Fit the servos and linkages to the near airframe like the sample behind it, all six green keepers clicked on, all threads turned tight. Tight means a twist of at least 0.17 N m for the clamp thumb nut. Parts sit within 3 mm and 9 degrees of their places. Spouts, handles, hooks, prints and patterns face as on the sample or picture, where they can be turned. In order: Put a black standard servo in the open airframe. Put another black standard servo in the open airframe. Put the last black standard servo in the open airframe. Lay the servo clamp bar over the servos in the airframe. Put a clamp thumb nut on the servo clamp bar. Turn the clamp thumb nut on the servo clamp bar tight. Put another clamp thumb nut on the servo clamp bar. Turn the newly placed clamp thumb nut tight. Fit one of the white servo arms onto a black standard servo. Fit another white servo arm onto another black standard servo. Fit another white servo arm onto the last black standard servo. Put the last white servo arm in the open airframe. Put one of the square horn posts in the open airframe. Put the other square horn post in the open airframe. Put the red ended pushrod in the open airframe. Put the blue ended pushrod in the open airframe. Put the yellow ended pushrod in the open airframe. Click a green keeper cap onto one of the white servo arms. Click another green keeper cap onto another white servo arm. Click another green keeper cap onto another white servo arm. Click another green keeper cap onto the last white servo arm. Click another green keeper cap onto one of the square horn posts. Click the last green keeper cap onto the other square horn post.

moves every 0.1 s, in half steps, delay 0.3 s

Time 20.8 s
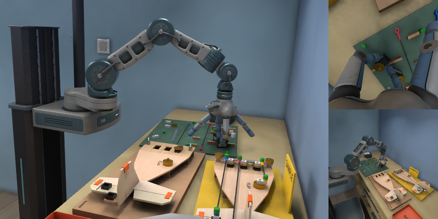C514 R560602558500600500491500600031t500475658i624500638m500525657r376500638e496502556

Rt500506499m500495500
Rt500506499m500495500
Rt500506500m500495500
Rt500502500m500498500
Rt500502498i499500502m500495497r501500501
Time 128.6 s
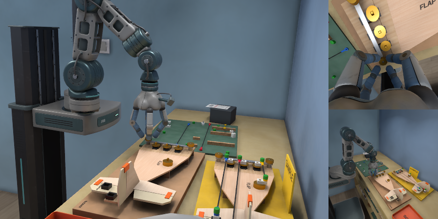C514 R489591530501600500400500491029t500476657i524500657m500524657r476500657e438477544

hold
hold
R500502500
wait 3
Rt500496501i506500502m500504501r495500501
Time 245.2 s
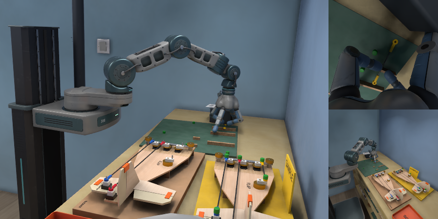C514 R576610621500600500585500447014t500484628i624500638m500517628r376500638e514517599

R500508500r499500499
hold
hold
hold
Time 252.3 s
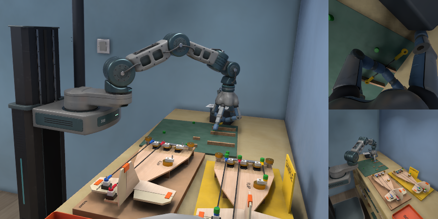C514 R575606621500600500585500447000t500493628i608500650m500508627r385500646e512515597

R474428447500496500500
R463438425500494500500
R457454415501494502500i499500501
R454470407501494502500t500501498i497500502r501500501
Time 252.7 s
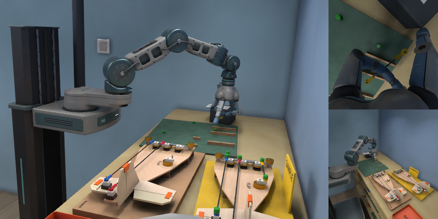C514 R574597618500600500585500447000t500493628i611500648m500508627r384500645e509509595

R453480403500494500500i496500503r502500501
R450488402498494501500i495500503r502500502
R450492402500494503500r502500502
R453496403500494503500r504500503
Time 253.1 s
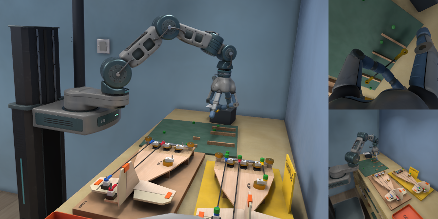C514 R565586600501600501587500451000t500493627i610500649m500508627r384500645e499497582

R452500401t500502499i498500501r502500501e455484439
R450502402500496500500
R452502401500494500500r501500500
R451502404501494502500r504500503
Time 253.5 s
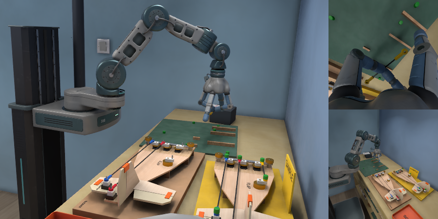C514 R554584579500600500589500455000t500493627i606500651m500508627r387500647e489490568

R450504402500494503500r506500504
R450504399500494500500
R452504401500494500500r501500500
R451502404498494501500r501500500
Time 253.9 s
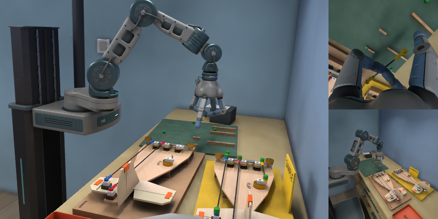C514 R544585558501600501591500459000t500493627i605500652m500508627r389500649e479486556

R451502404498496501500
R452502401500496500500r502500501
R450504399500494500500
R452504401500494500500
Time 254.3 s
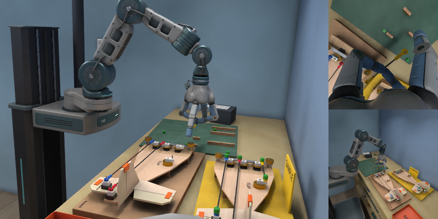C514 R533586537500600501593500463000t500493627i605500652m500508627r393500651e471485546

R452506405500494500500
R458514416498496501500
R465522431498496501500
R480532460
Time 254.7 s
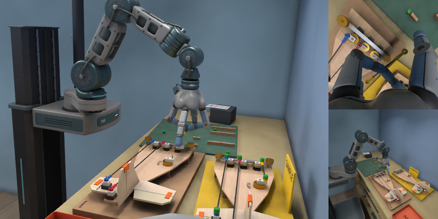C514 R522586515501600501595500467000t500493627i605500652m500508627r395500652e463484537

R492538483
R499526498
hold
hold
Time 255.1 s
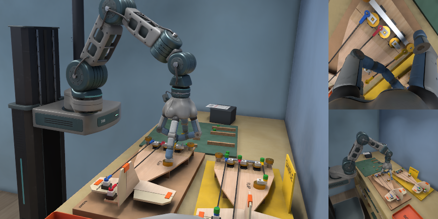C514 R514591501500600501596500470000t500493627i605500652m500508627r395500652e461486530

R500500500
hold
R500504500
R501510502502500499500
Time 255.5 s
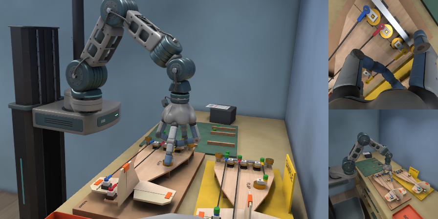C514 R514594500500600501595500470000t500493627i605500652m500508627r395500652e463487529

R501514502
R500516500
R500516500
R500516500e502508493
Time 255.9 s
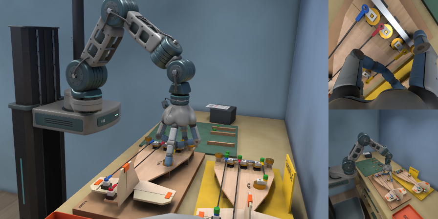C514 R514596501501600501595500470000t500493627i605500652m500508627r395500652e463488529

R500510500e501508494
Re499502498
hold
hold
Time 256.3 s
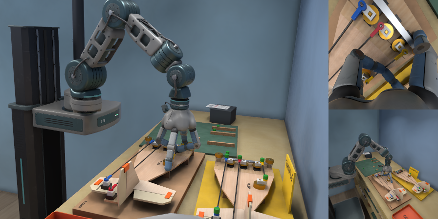C514 R514599501501600501595500470000t500493627i605500652m500508627r394500652e464489527

Rm500498499
Rt500500499m500499500
Rt500499500m500501500r499500500
Rt500497500m500504500r499500500
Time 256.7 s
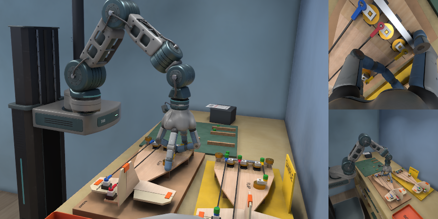C514 R514599501501600501595500470000t500493627i605500652m500508627r394500652e464489527

Rt500495500m500506500r501500500
Rt500492500i509500495m500507500r495500497
Ri514500491r493500495
Ri515500489r491500494
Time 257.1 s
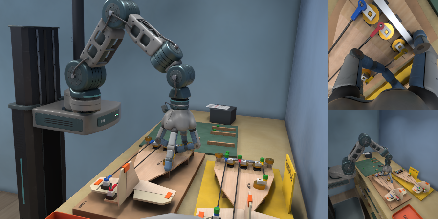C514 R514599501501600501596500470000t500491627i605500652m500510628r393500651e464489527

Ri509500493r485500488
Ri506500494m500501500r488500491
R500496500t500496500i504500496m500504500
R501480502
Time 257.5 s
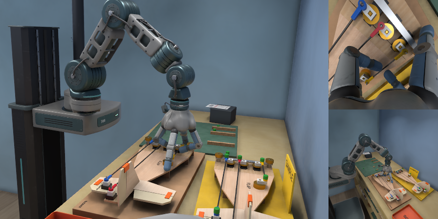C514 R514600501501600501595500470012t500484627i618500643m500515628r386500646e464490527

R502464509500496500500t500497500i502500498
R508464534500482500500
R512476561498466501500
R517494581498454501500
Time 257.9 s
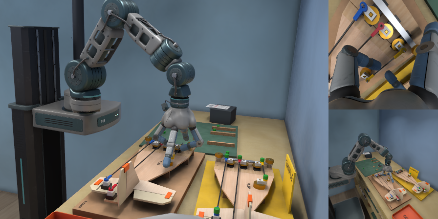C514 R514597501501600501596500470018t500481627i623500639m500519628r376500638e463489528

R520508591500450500500
R522518594500448500500
R520520595500448500500
R520522595500450500500
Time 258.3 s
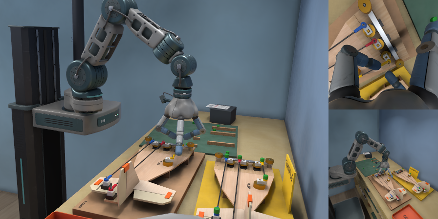C514 R517593515500600500600500497020t500480627i624500639m500519628r376500638e462486534

R519522594500450500500
R519522594500448500500
R519522594500450500500
R518526582500454500500
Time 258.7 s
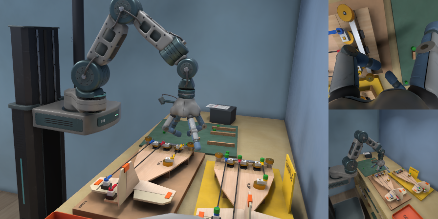C514 R522597535500600500594500535020t500480627i624500638m500519628r376500638e467485542

R514530565500462500500e529518528
R508534540500476500500e522520516
R503534518502488499500
R502522506
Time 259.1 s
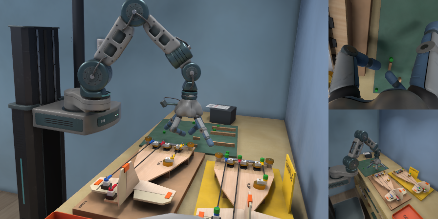C514 R526603554500600500575500566020t500480627i624500638m500519628r376500638e474487551

hold
R497498500500500500500
R499498498
R500502500
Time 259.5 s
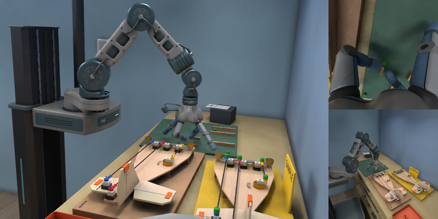C514 R527609558500600500569500573020t500480627i624500638m500519628r376500638e478491554

R500510503
R498520504
R500524503
R501522502
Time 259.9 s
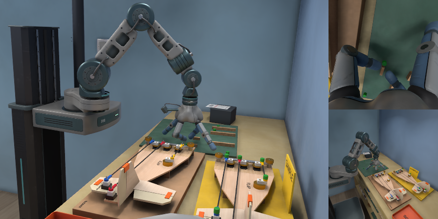C514 R527609558500600500569500573020t500480627i624500638m500519628r376500638e478491554

R500512500
hold
hold
Rt500505500m500495500
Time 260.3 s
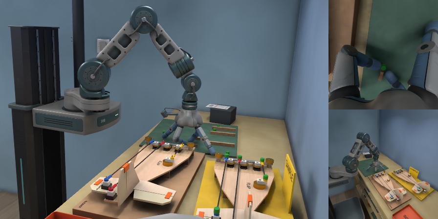C514 R527614559500600500569500573020t500480627i624500638m500519628r376500638e481493554

hold
Rt500505500m500495500
Rt500505500m500495500
Rt500505500m500495500
Rt500505500m500495500
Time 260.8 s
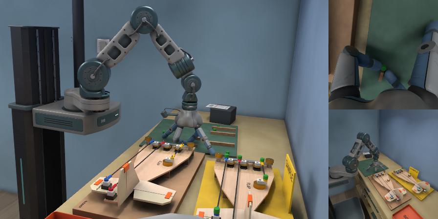C514 R527614558500600500569500573013t500484628i624500638m500516628r376500638e481493554

Rt500505500m500495500
Rt500501498i499500501m500498497r501500501
Rt500501497i496500504m500497496r504500504
Ri494500506r506500505
